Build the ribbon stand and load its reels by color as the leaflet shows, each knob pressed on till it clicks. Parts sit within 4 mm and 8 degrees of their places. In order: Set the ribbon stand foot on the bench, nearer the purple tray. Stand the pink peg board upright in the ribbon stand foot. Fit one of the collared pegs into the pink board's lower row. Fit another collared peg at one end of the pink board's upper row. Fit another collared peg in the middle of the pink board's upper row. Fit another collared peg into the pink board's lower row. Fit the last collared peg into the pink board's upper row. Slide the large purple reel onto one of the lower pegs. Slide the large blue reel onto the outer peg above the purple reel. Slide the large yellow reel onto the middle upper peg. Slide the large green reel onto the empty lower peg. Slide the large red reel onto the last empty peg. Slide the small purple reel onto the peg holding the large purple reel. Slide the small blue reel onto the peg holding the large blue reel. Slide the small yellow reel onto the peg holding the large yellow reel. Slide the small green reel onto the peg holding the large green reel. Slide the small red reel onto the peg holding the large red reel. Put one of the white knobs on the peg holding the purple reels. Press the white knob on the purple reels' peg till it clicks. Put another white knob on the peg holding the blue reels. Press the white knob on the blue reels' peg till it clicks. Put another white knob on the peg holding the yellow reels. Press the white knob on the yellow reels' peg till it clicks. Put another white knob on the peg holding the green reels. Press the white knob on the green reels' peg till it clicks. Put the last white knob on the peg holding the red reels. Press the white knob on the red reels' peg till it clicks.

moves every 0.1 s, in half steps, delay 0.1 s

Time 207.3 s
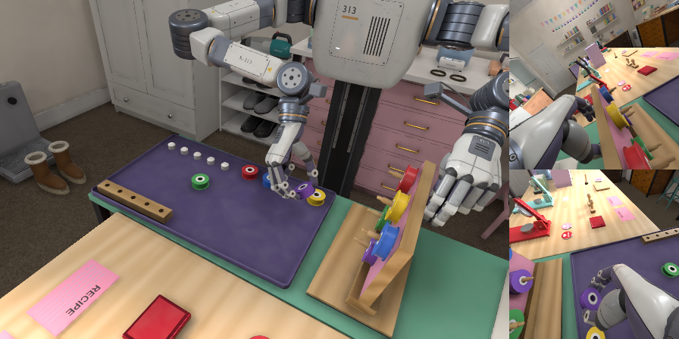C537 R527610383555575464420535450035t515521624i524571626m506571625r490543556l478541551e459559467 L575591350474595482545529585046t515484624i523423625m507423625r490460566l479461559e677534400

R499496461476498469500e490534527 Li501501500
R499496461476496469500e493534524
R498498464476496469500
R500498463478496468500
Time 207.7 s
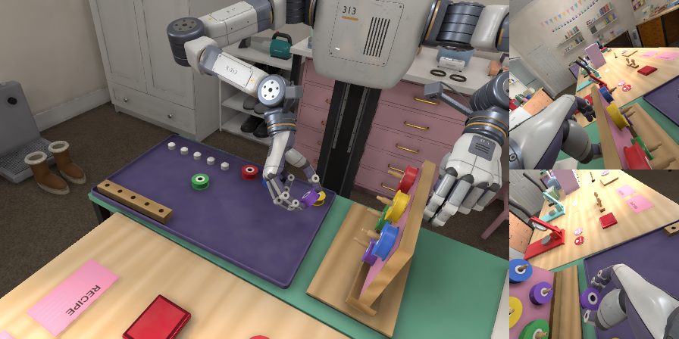C537 R528608374571554455430543442035t515521624i524571626m506571625r490543556l478541551e457566472 L575591350474595482545529585046t515484624i524423625m507423625r490460566l479461559e677534400

R502500463478498468500
R505500460478498468500 Li501500500
R511502458479498472500
R519506457482498473500 Li500499500
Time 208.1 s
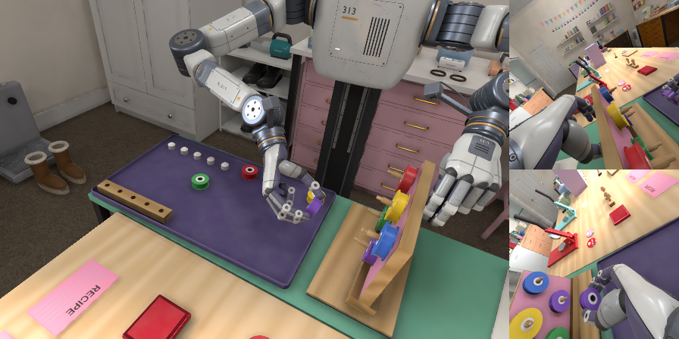C537 R529607366582530450442548434035t515521624i524571626m506571625r490543556l478541551e458574475 L575591350474595482545529585046t515484624i524423625m507423625r490460566l479461559e677534400

R533512455485498479500
R543518457490500484500e546542469
R543518465494500491500
R534514478
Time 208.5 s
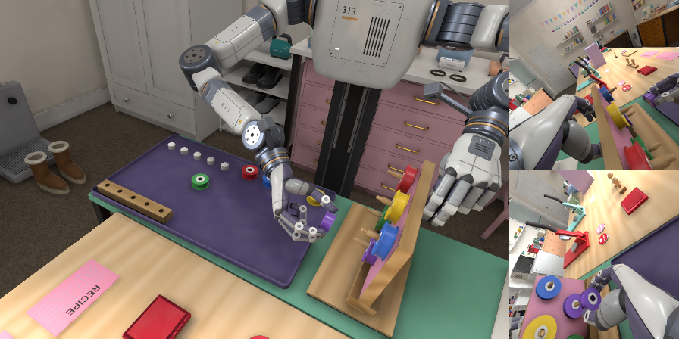C537 R535608357586511450451549428035t515521624i524571626m506571625r490543556l478541551e465583470 L575591350474595482545529585046t515484624i524423625m507423625r490460566l479461559e677534400

R518508490
hold
hold
hold
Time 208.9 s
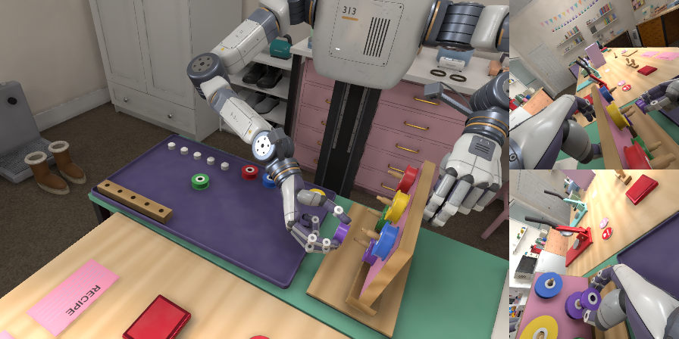C537 R540611354586509449452548427035t515521624i524571626m506571625r490543556l478541551e470586467 L575591350474595482545529585046t515484624i524423625m507423625r490460566l479461559e677534400

hold
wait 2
R509498496500502498500
R517500492498506499500
R521502491
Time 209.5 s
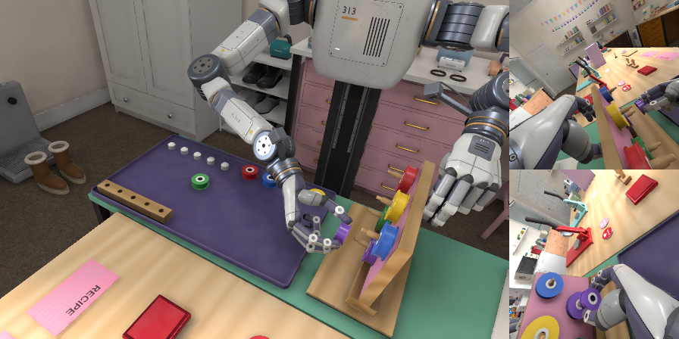C537 R541610353585509449451549427035t515521624i524571626m506571625r490543556l478541551e470587467 L575591350474595482545529585046t515484624i524423625m507423625r490460566l479461559e677534400

R519502492500504498500
R516500490
R516502490
R516500488
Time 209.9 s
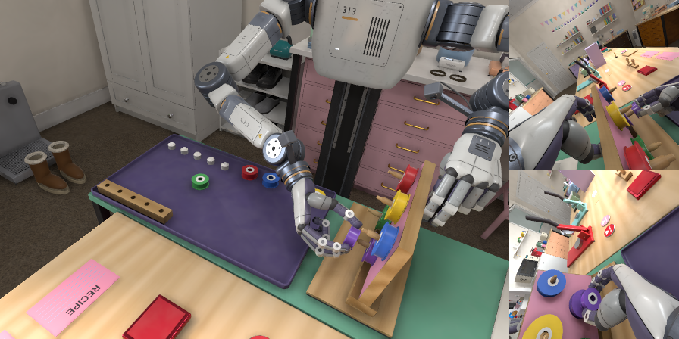C537 R544611351584508446450548428035t515521624i524571626m506571625r490543556l478541551e475591466 L575591350474595482545529585046t515484624i524423625m507423625r490460566l479461559e677534400

R520502489
R520502489
R520502489
R512502491
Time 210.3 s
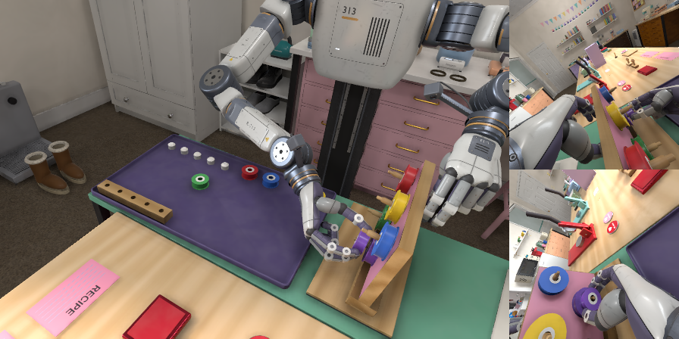C537 R548611349584508446450548428035t515521624i524571626m506571625r490543556l478541551e479592464 L575591350474595482545529585046t515484624i524423625m507423625r490460566l479461559e677534400

R505502497
hold
hold
hold
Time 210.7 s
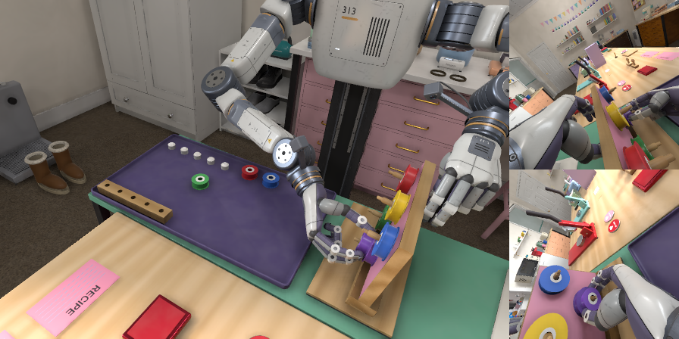C537 R549611348584508446450548428035t515521624i524571626m506571625r490543556l478541551e480593463 L575591350474595482545529585046t515484624i524423625m507423625r490460566l479461559e677534400

Rt500509498i500495498m500496499
Rt500503500i500498500m500499500
Rt500499500i500501500m500501500
Rt500497500i499504500m500503500
Rt500495500i499505500m500505500
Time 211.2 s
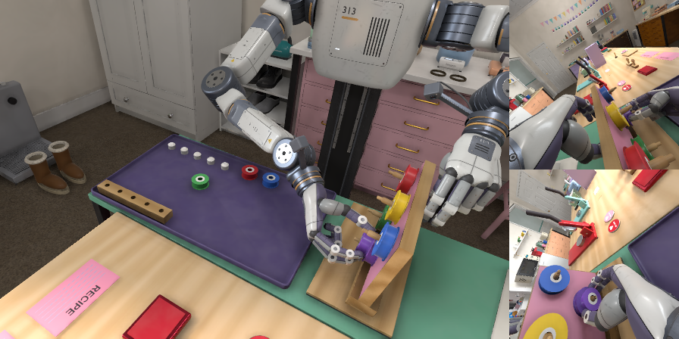C537 R549611348584508446450548428037t515520625i524571626m506572625r490543556l478541551e480593463 L575591350474595482545529585046t515484624i524423625m507423625r490460566l479461559e677534400

Rt500486500i500516500m500515500r500498504l500500503
Rt500490500i500512500m500515500r500499504l500499503 Li500501500
Ri500508500r500498507l501498506
Rt500499500m500502500r500500504l500499503
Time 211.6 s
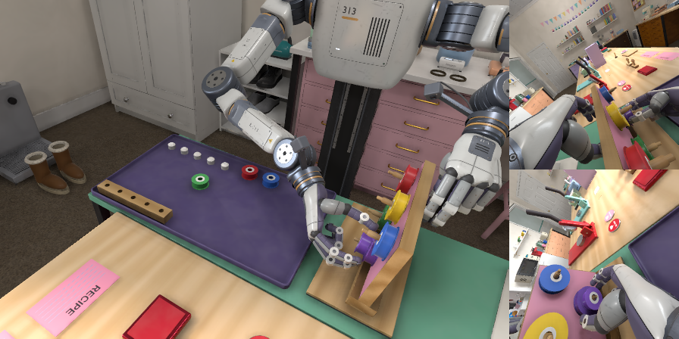C537 R550611348584508446450548428060t515509625i524585626m506584626r490542559l478541553e480593463 L575591350474595482545529585046t515484624i524423625m507423625r490460566l479461559e677534400

Ri500499500m500498500r500500504
R497498503r500500502l500500502
R480494513r500500502e478486509
R461488526501500504500e457478520 Li500500501
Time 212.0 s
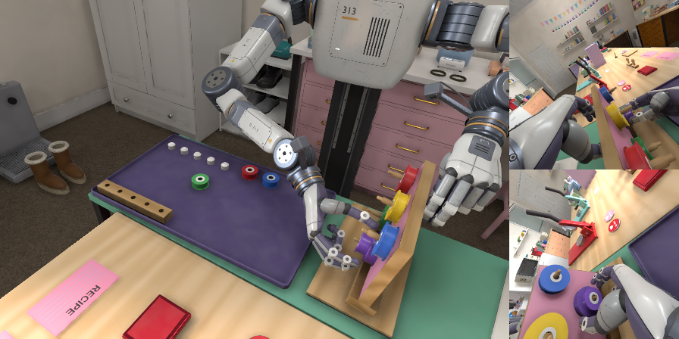C537 R549611348584508446450548428063t515508625i523585626m506586625r490541564l478540556e480593463 L575591350474595482545529585046t515484624i523423625m507423625r490460566l479461559e677534400

R450484542507500513500r500499501l500500502
R451484554515500519500r500499501 Li500499500
R458486557520502526500
R469490552521502530500r500500501
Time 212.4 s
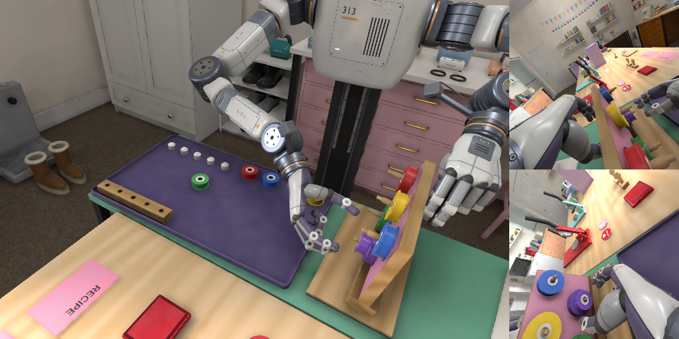C537 R540609356583517446446548431062t515508625i523585626m506586625r490540565l478540559e469587468 L575591350474595482545529585046t515484624i523423626m507423625r490460566l479461559e677534400

R475492551522502532500e464442504
R477494553524502531500l501499500 Li501500500
R477494551524502531500
R477494551524500531500
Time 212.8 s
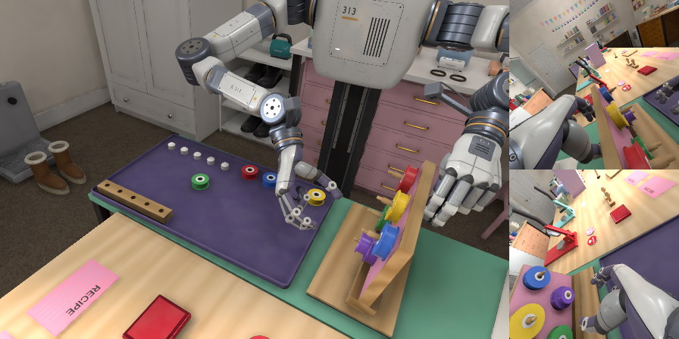C537 R534608367575542449434545440062t515508625i523585626m506586625r490540566l478539559e461576470 L575591350474595482545529585046t515484624i523423626m507423625r490460566l479461559e677534400

R477494551524500533500
R479494550524502531500e491452490
R479496550524502531500e493452489
R479496550524502531500
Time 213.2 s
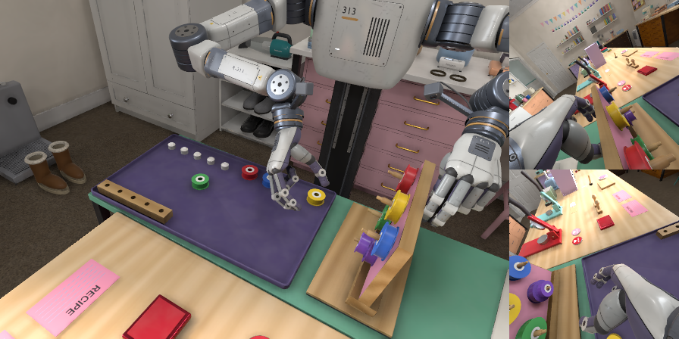C537 R529608378563565457424538448062t515508625i523585626m506586625r490540566l479539559e458567470 L575591350474595482545529585046t515484624i524423626m507423625r490460566l479461559e677534400

R479496550524502533500
R481496550524502533500
R479496550524502533500
R480496548524502531500 Li500500499
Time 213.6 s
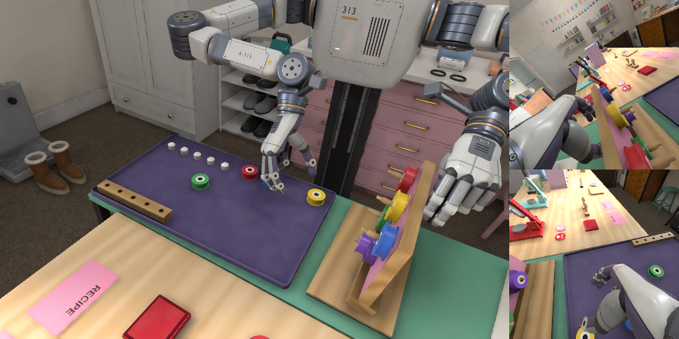C537 R523607389545584468415528455062t515508625i523585626m506586625r490540566l479539559e458559467 L575591350474595482545529585046t515484624i524423626m507423625r490460566l479461559e677534400

R480498548524502531500e512468479
R480498548524502531500e515464476
R480498548524502531500e515474478
R480502548524502531500e517480477
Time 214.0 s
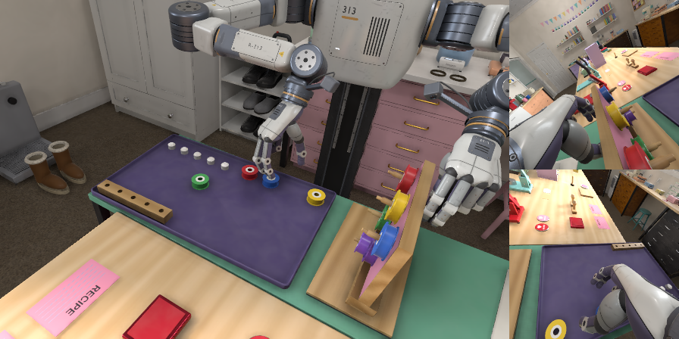C537 R518607400524595482410515460062t515508625i523585626m506586625r490540566l479539559e460552464 L575591350474595482545529585046t515484624i524423625m507423625r490460566l479461559e677534400

R482512545523502529500e521474475
R484524539520502526500e519466475 Li500499501
R489532525512502518500e518470479
R494534512506502509500e515482484 Li500500501
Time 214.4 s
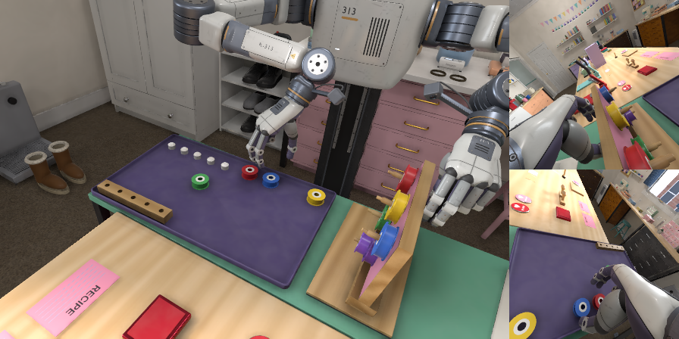C537 R513610410504600497407502463062t515508625i523585626m506586625r490540566l479539559e463547459 L575591350474595482545529585046t515484624i524423625m507423625r490460566l479461559e677534400

R497524503e512488489
Re501494498
hold
hold
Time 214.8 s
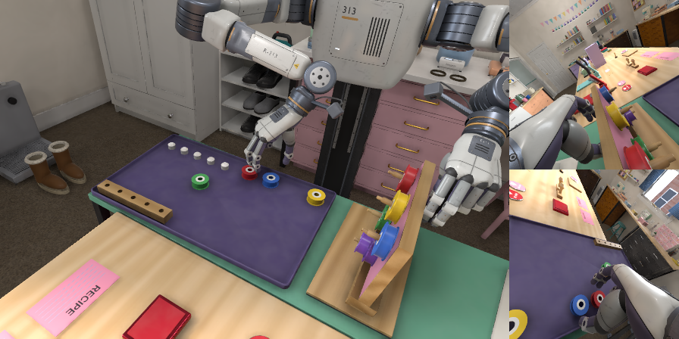C537 R512615411500600499407500463062t515508625i523585626m506586625r490540566l479539559e465544457 L575591350474595482545529585046t515484624i524423626m507423625r490460566l479461559e677534400

hold
hold
hold
R502516501t500504500i500496500m500495500
R502530501502500500500
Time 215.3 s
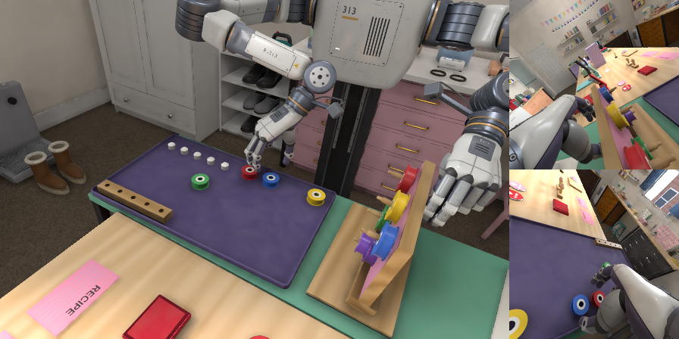C537 R512615411500600499407500463062t515508625i523585626m506586625r490540566l479539559e465544457 L575591350474595482545529585046t515484624i524423626m507423625r490460566l479461559e677534400

R502536501t500504500i500496500m500495500 Li500501499
R502532500t500504500i500497500m500497500
R502530501
R500526500
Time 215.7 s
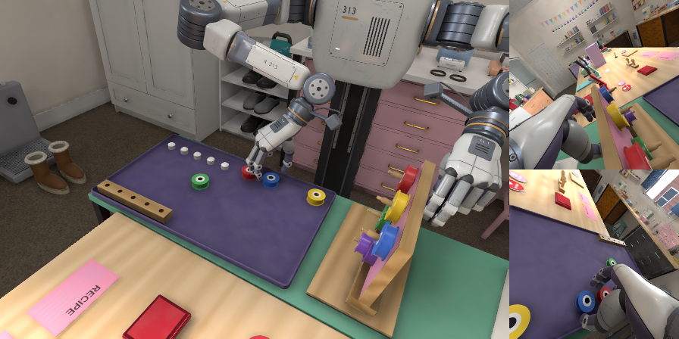C537 R513622411500600500407500463052t515513625i523580626m506580625r490540566l479539559e466549456 L575591350474595482545529585046t515484624i524424625m507423625r490460566l479461559e677534400

R500524500t500503500i500498500m500498500r500500499
R500520500t500501500i501500500m500500499r499500500 Li500499500
R500514500m500501500r499500500
Rt500499500i500501500m500501500r500500501
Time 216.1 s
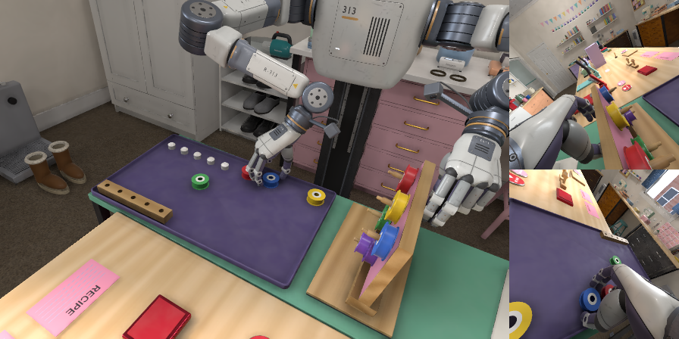C537 R513626411500600500407500463048t515515625i524579626m506579625r490540566l479539559e467552456 L575591350474595482545529585046t515484624i523423625m507423625r490460566l479461559e677534400

Li500499501
hold
Rt500505500i500495500m500495500
Li501500500
Ri500495500m500495500
Rt500505500i500494500m500495500
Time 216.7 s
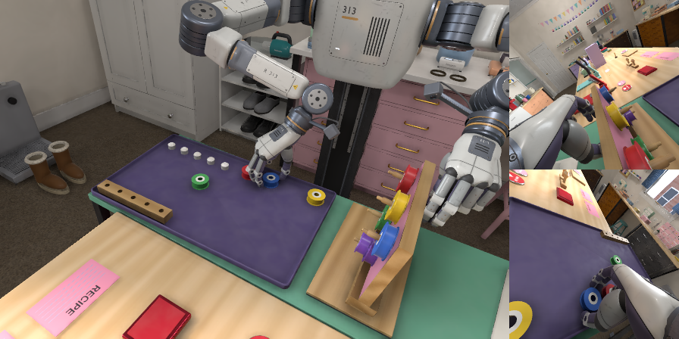C537 R513627411500600500407500463043t515518625i524576626m506576625r490540567l479539559e467552456 L575591350474595482545529585046t515484624i523422626m507423625r490460566l479461559e677534400

Rt500505500i500494500m500495500
Ri500494500m500495500
Rt500503499i500498499m500499499r500500499 Li500501500
Rt500508498i499497499m500498499r500500498l500501499
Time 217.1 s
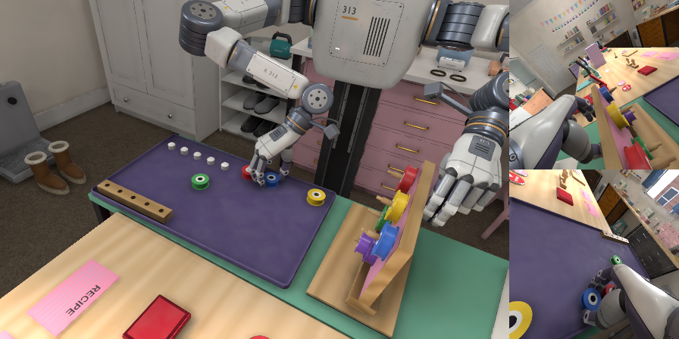C537 R513627411500600500407500463036t515520625i524571626m506572626r490540567l479539559e467552456 L575591350474595482545529585046t515484624i524422626m507423625r490460566l479461559e677534400

Rt501513497i499496498m500496498r500500497l501500497
Ri499494499r500500497
Rt501512498m500494499r500500497l501500497
Rr500500497
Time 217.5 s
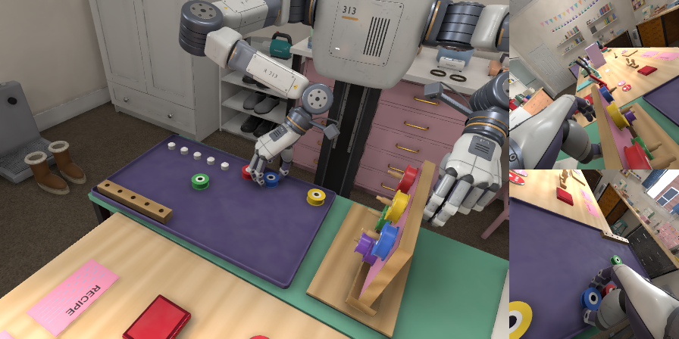C537 R513627411500600500407500463035t515522624i524572625m506572625r490540563l479539557e467552456 L575591350474595482545529585046t515484624i524423626m507423625r490460566l479461559e677534400

Ri499493499r500500497l500500498
Rr500500497l500500498
R500496500
R500478500r500501497l500501498e496480501
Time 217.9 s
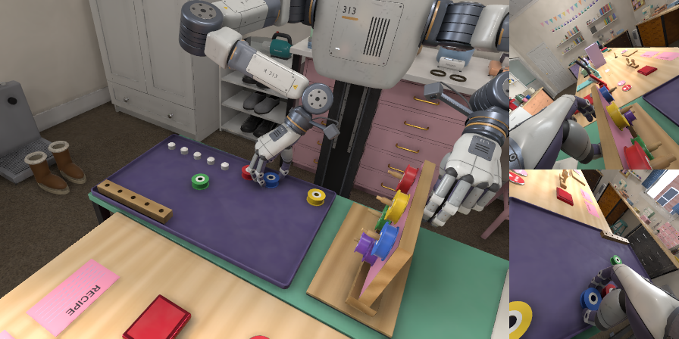C537 R513627411500600500407500463035t515521624i524571626m506572625r490540560l479539554e467552456 L575591350474595482545529585046t515484624i524423626m507423625r490460566l479461559e677534400

R500456498e496468501
R500438490495500495500e486466511 Li499500499
R503434479491498486500r499501498l500501499e482468521
R504444464484498477500
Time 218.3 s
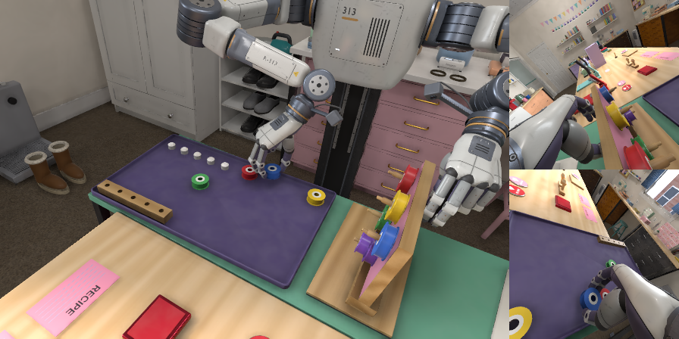C537 R513617410503600498407502463035t515521624i524571626m506572625r490541558l479540552e466547457 L575591350474595482545529585046t515484624i523424625m507423625r490460566l479461559e677534400

R504462454482498473500 Li500499500
R504472448479496470500r500502499l500501499
R506476447478496468500 Li501499501
R506478447476496469500
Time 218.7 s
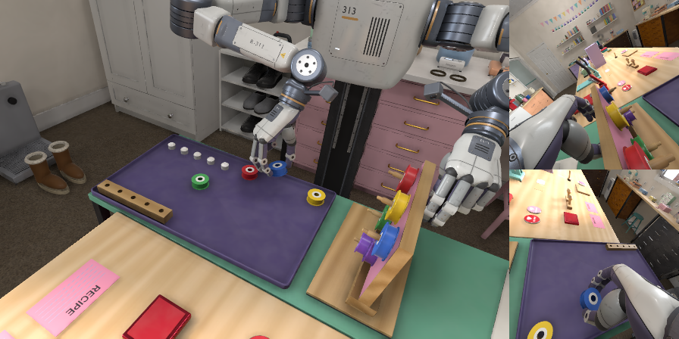C537 R515609400522596485410515460035t515521624i524571626m506572625r490542556l478541551e461545462 L575591350474595482545529585046t515484624i523423625m507423625r490460566l479461559e677534400

R506478447476496469500
R506480447478498468500e485514522
R506478447478498468500e485512522
R506478447476496469500
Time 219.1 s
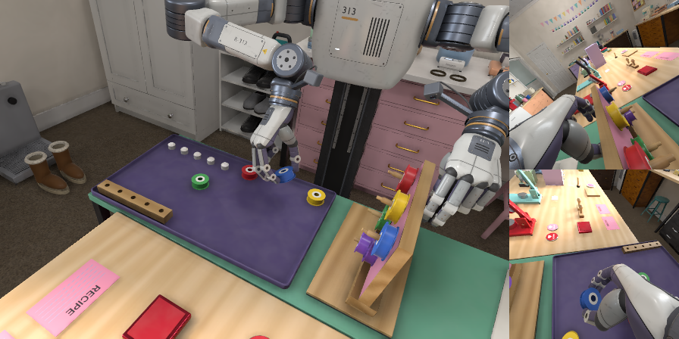C537 R517604388543586472415528455035t515521624i524571626m506572625r490543556l478542551e456548468 L575591350474595482545529585046t515484624i524422626m507423625r490460566l479461559e677534400

R506480447476496469500
R506482447476498469500
R506482447478498468500
R508480447478496468500 Li501501500
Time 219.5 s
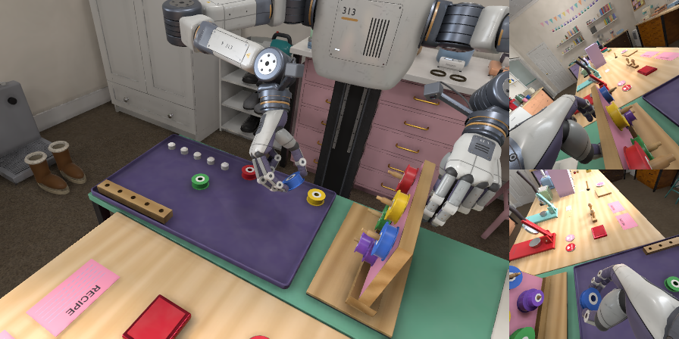C537 R520599377561568460424538447035t515521624i524571626m506572625r490543556l478542551e455553471 L575591350474595482545529585046t515484624i524422626m507423625r490460566l479461559e677534400

R510480444476496469500e503530503
R510482446476498469500e506528499
R508484447478498468500e509532496
R508484447478498468500e512532491
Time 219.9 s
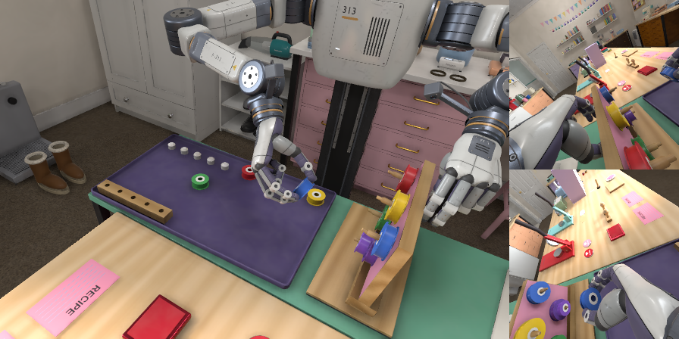C537 R522594365575546453435545439035t515521624i524571626m506572625r490543556l478542551e455559471 L575591350474595482545529585046t515484624i524423626m507423625r490460566l479461559e677534400

R512484444478498468500 Li500500499
R519486442478498468500
R525490441479498472500
R540504443485498479500 Li499500500
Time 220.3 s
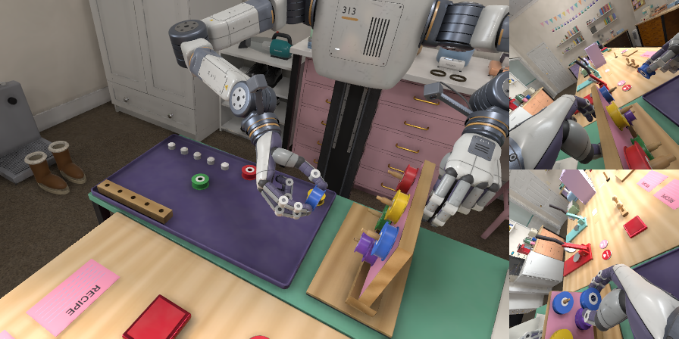C537 R525590353584520450447548431035t515521624i524571626m506572625r490543556l478542551e459565468 L575591350474595482545529585046t515484624i524423625m507423625r490460566l479461559e677534400

R550512449491498486500
R547516462 Li499499501
R534514478498500499500 Li500499501
R518508490
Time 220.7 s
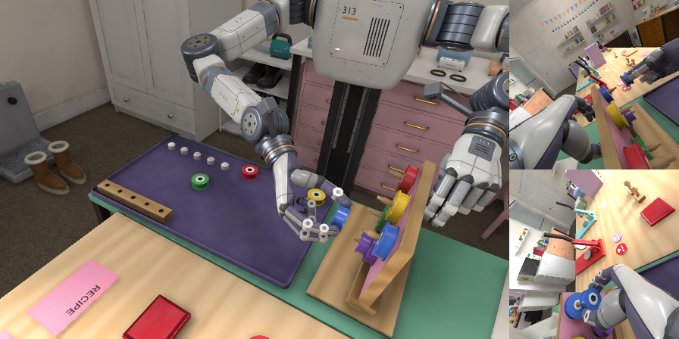C537 R534592344586510450452548427035t515521624i524571626m506572625r490543556l478542551e468571460 L575591350474595482545529585046t515484624i523423625m507423625r490460566l479461559e677534400

Li501500500
R500500500
hold
hold
hold
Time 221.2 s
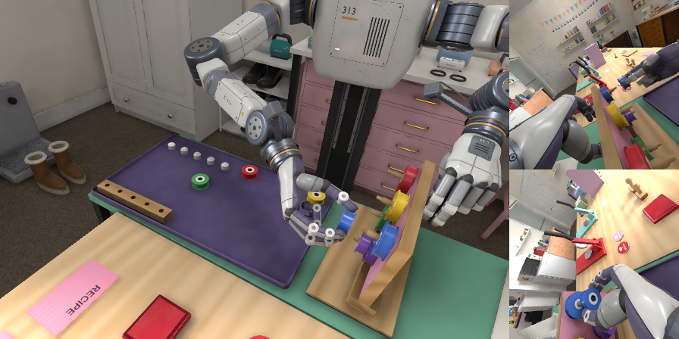C537 R536592343586510450452548427035t515521624i524571626m506572625r490543556l478542551e470573459 L575591350474595482545529585046t515484624i524423626m507423625r490460566l479461559e677534400

hold
R509500496
R516498490502502501500e513496487
R520500489
R518500490
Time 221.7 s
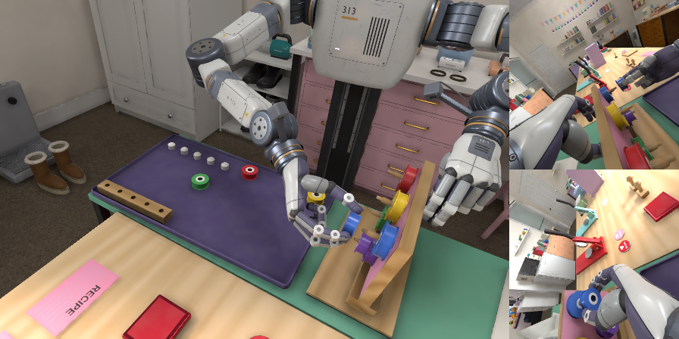C537 R538592342585511449451548428035t515521624i524571626m506572625r490543556l478542551e471573458 L575591350474595482545529585046t515484624i524423625m507423625r490460566l479461559e677534400

R518504490500500502500
R514500491
R516500490
R520502489
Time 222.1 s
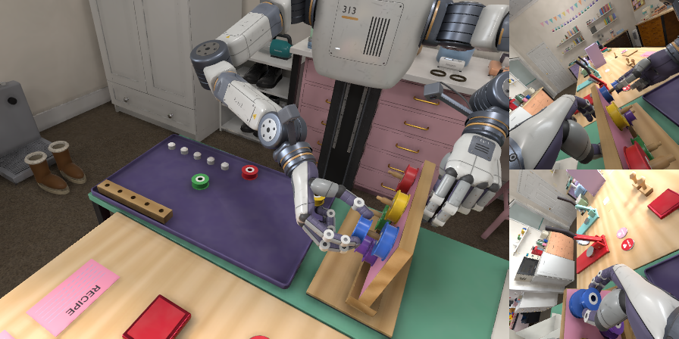C537 R541593340585512449450548428035t515521624i524571626m506572625r490543556l478542551e474573455 L575591350474595482545529585046t515484624i524423625m507423625r490460566l479461559e677534400

R522502487
R520502487
R510502491
hold
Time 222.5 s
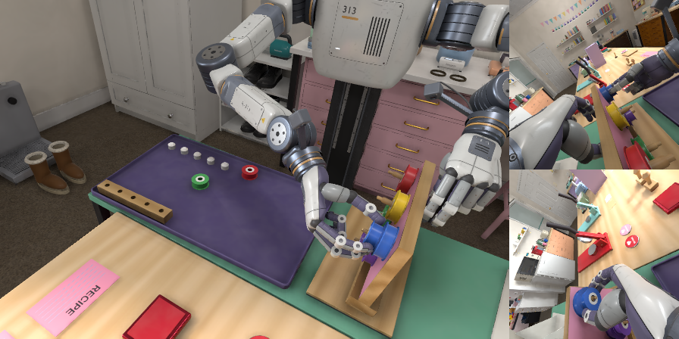C537 R546593337585512449450548428035t515521624i524571626m506572625r490543556l478542551e478574453 L575591350474595482545529585046t515484624i524423625m507423625r490460566l479461559e677534400

hold
Rt501509499i500495499m500495498
R502500500t500503500i500498500m500498500
Rt500499500i500501500m500501500
Rt500497500i500504500m500504500
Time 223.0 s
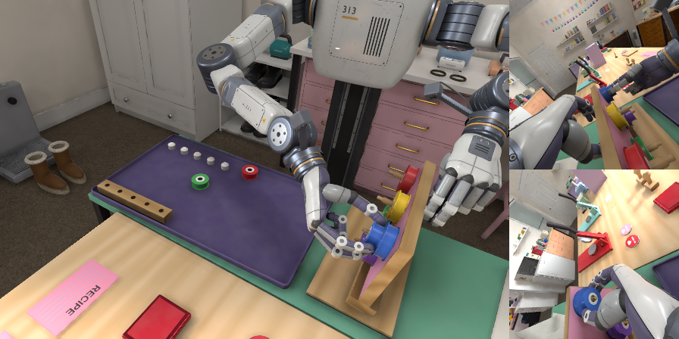C537 R546593337585512449450548428036t515520625i524571626m506571625r490543556l478542551e478575452 L575591350474595482545529585046t515484624i523423625m507423625r490460566l479461559e677534400

Rt500495500i500506500m500506500
Rt500486500i500515500m500515500r500498503l500498504
Rt500489500i500512500m500512500r500497504l500499503
Rt500493500i500507500r500499505l501498506
